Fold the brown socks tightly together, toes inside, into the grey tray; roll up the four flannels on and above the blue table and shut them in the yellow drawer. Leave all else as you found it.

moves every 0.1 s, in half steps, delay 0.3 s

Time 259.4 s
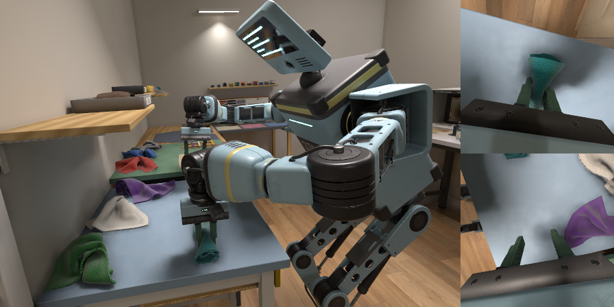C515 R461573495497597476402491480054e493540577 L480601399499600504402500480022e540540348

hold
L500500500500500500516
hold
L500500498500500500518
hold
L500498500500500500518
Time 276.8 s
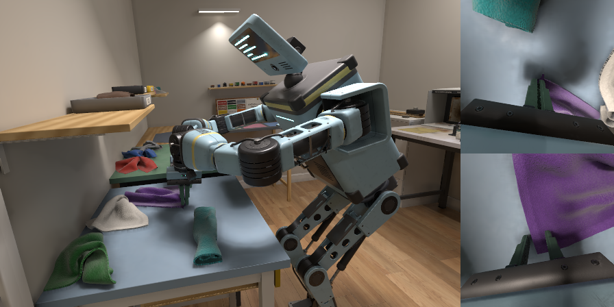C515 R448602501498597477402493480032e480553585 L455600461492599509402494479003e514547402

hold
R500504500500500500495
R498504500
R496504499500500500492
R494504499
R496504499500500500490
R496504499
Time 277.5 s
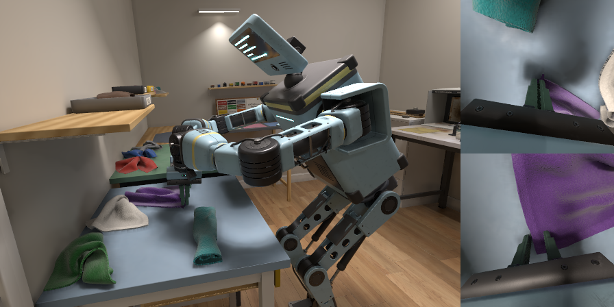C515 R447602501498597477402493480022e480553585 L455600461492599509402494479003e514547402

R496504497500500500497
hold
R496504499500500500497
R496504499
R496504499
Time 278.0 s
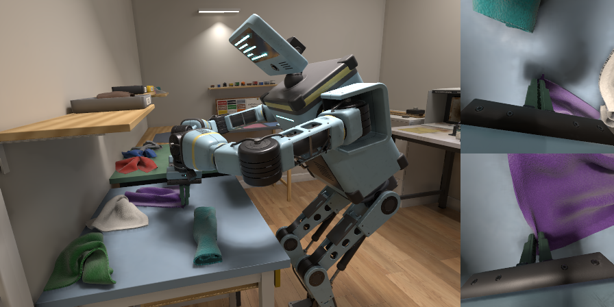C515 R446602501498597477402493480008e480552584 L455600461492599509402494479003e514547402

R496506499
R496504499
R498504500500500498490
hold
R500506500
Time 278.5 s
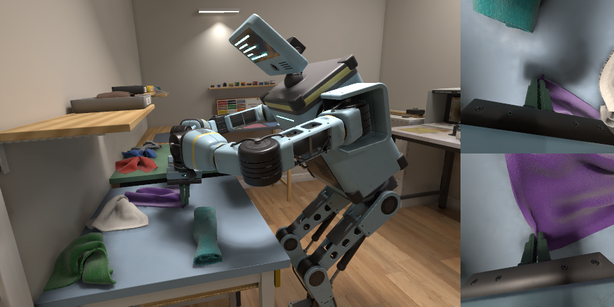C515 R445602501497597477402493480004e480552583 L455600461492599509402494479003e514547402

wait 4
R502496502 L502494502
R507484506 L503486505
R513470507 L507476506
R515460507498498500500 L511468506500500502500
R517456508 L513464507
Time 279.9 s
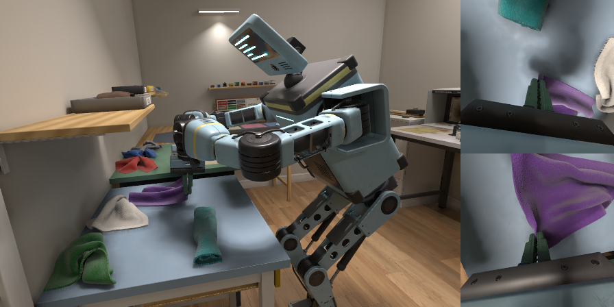C515 R450590503497597476402492479004e479548587 L458590463491599509402493480003e514543401

R524460505500500502500 L526460503e504474489
R524462505 L524460503500500500500
R524462505 L524460505
R524462503500500500500 L525460505500500502500
R524464503500500502500 L526460503
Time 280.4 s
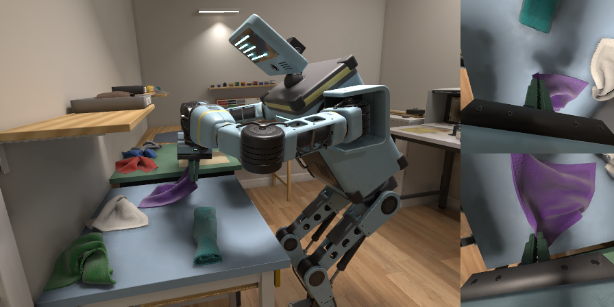C515 R457578505496597476403491479004e479543591 L465578465489599509402491480003e516537398

R524462505 L526462503
R524460505 L525460505
R525462505 L525460505500500502500
R525462505 L524460505
R525460505500500502500 L525460505
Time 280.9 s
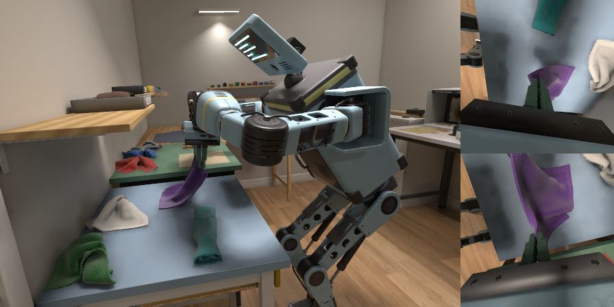C515 R463568506495597476403490480004e479539592 L471568466488599509403490480003e516533397

R524460505 L525462505
R525460505 L525460505
R525460505 L525460505500500502500e505470497
R525462505500500502500 L525462505e506456499
R525462505 L525462505e509452496
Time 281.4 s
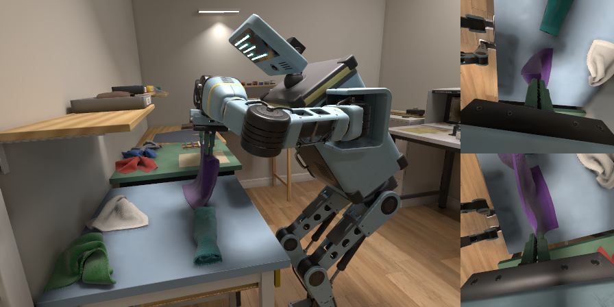C515 R470557507494597476403489480004e479534592 L478557467487599508403489480003e517528396

R525462505e500486500 L525460505e509462498
R525460507e505460507 L526460503500500502500e508466500
R525464505500498500500e508446512 L526464503e511464498
R525458505500498502500e507454507 L527460506e515454499
R525462505500500502500 L525460505
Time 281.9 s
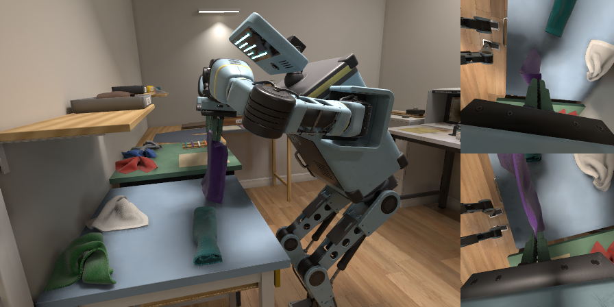C515 R477547509493597475403488480004e479528592 L485546468486599508403488480003e519517395

R522470504 L520470504500498502500
R514478503 L514480503
R508490502 L508490502
hold
hold
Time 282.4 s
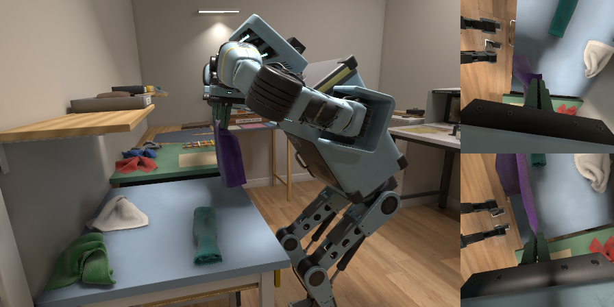C515 R483537510492597475403487479004e481517594 L492537469484598508403486480003e521508395

R498500500500500502500 L500500500500500500500
hold
R500500500
hold
hold
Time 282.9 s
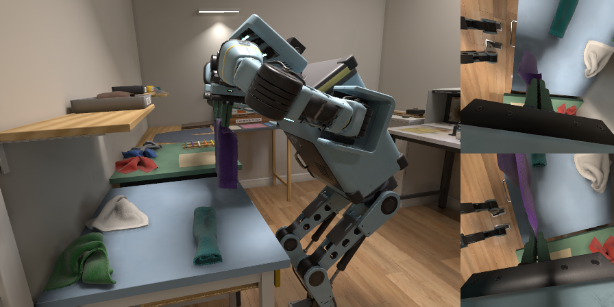C515 R484536510491597475403486480004e481516594 L492536470484598507403486480003e522507395

hold
hold
hold
hold
hold
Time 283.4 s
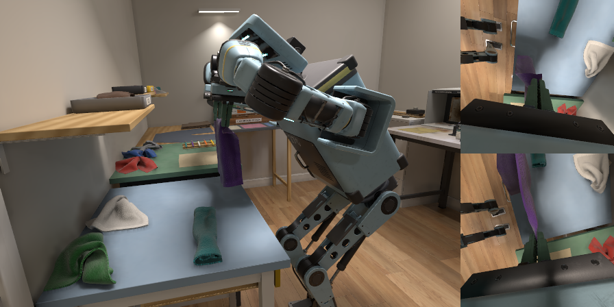C515 R484536510491597475403486480004e481516594 L492536470484598507403486480003e522507395

hold
hold
hold
hold
hold
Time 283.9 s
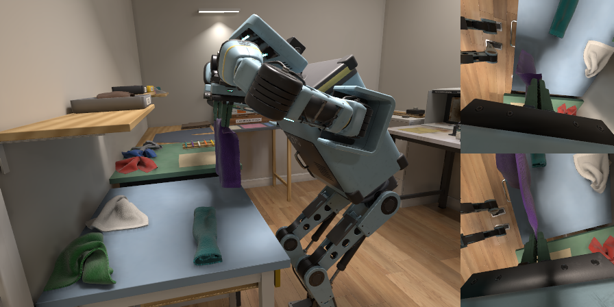C515 R484536510491597475403486480004e481516594 L492536470484598507403486480003e522507395

hold
hold
hold
hold
hold
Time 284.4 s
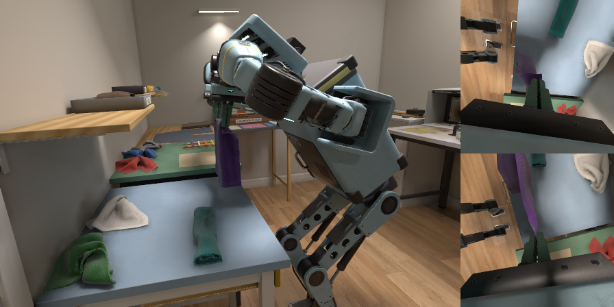C515 R484536510491597475403486480004e481516594 L492536470484598507403486480003e522507395

hold
hold
hold
hold
hold
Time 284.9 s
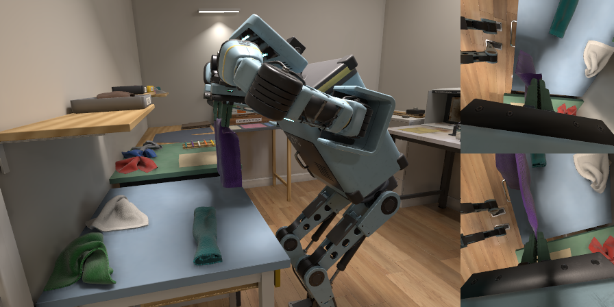C515 R484536510491597475403486480004e481516594 L492536470484598507403486480003e522507395

hold
hold
hold
hold
hold
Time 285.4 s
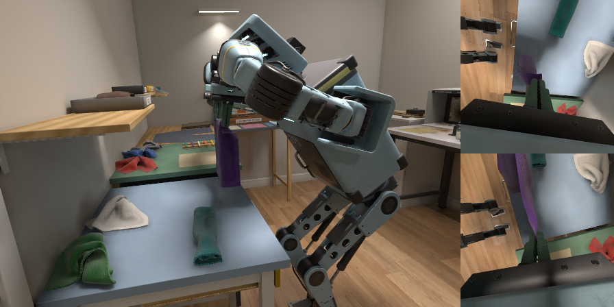C515 R484536510491597475403486480004e481516594 L492536470484598507403486480003e522507395

hold
hold
hold
R508502502 L506504501
R517506506 L516508501
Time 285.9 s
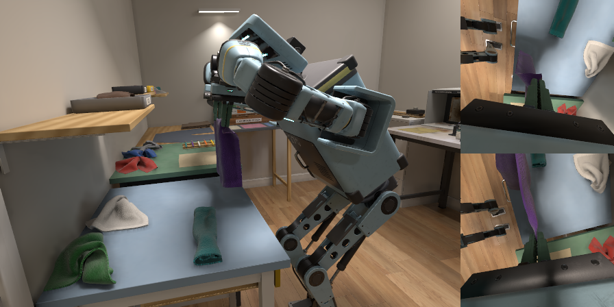C515 R484536510491597475403486480004e481516594 L492536470484598507403486480003e522507395

R525514507 L524514503
R529520510 L528520504
R523528509 L524528501
R511532504 L514534501
R500536500 L500538500
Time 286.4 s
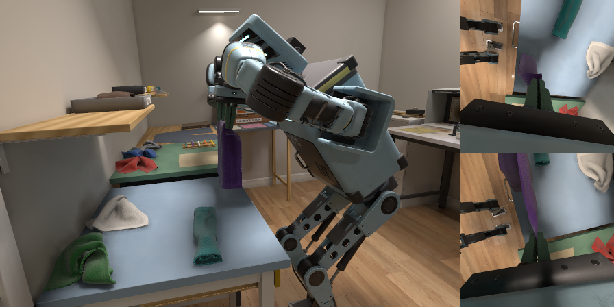C515 R489539512491597475403486480004e481518595 L497539470484598507403486480003e522508394

R492538498 L490538498
R486538497 L485538495e501514494
R482536496 L482536496e502514492
R478534496 L480534496500500502500e496522497
R476532495500500502500 L476534495e496522497
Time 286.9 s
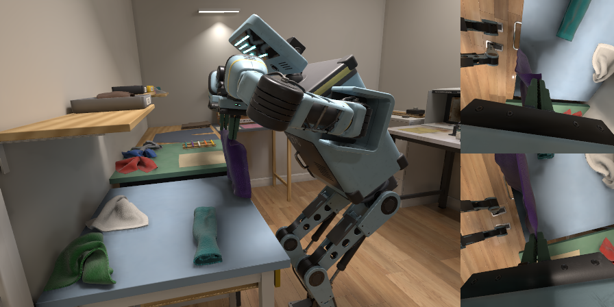C515 R489548512491597475403486480004e481522597 L497548470485599507403486480003e522513393

R473530494 L473530494500500502500
R471530494500500502500 L471528494500500502500
R469526494 L469526494
R469526494500500502500 L469526494500500502500
R469524494499500504500 L469524494499500504500
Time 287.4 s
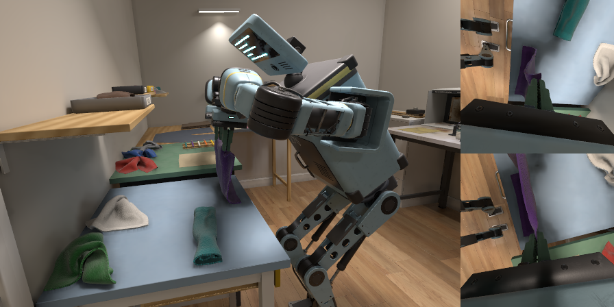C515 R482558511491596475403485480004e481529598 L490558468483598507403485480003e521519392

R469524494 L469524494
R469524494 L469524494
R469524494500500502500 L469524494500500502500
R469526494499500504500 L469524494499500504500
R469526494499500504500 L469526494499498504500
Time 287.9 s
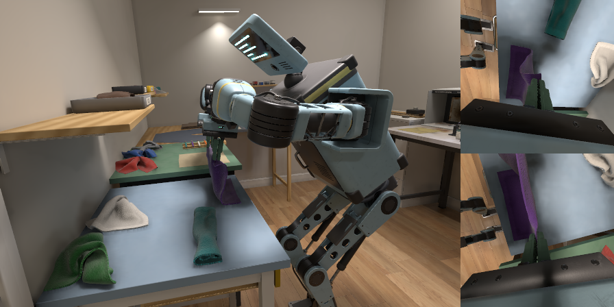C515 R473565509489596475403484480004e481533597 L482565467482598507403484480003e520523392

R469524494499500504500 L469526494499498504500
R469524494499500504500 L467524493499500504500
R469526494499500504500 L467524491499500504500
R467526493499500506500e500506500 L469526492499500504500
R467524493 L469526494499500506500
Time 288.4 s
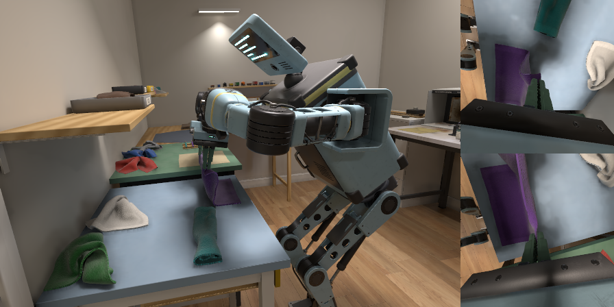C515 R465571507486596474404481480004e480537596 L473572465479598506404481480003e519527393

R468524496499500504500 L469524494
R469524494499500504500 L469524494499500504500e497506504
R469524494499500506500 L467526493499500506500
R469524494498500508500 L467524493498500508500
R467526493498500510500 L469524494500500510500
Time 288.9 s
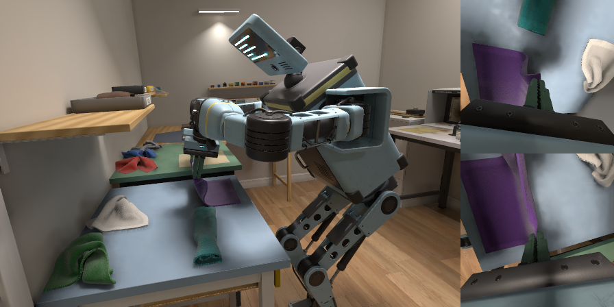C515 R457578506483595474405478480004e480539595 L465578463476597505404478481003e518531394

R467524493496500511500 L467524493500498510500
R467524493496500511500 L467524493498498512500
R466526495498500512500 L467526493498500512500
R469524494498500510500 L469524494498500512500
R475520495498500508500 L475518495498500510500
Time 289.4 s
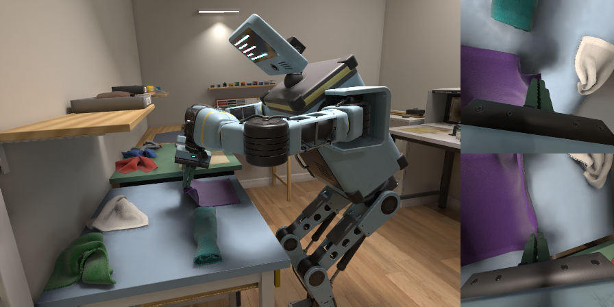C515 R448585504476593472407470481004e480543594 L456585461469595504407470480003e517534395

R482514496498500508500 L482514496499500506500
R490506498 L490508498
L496502499500500502500
hold
hold
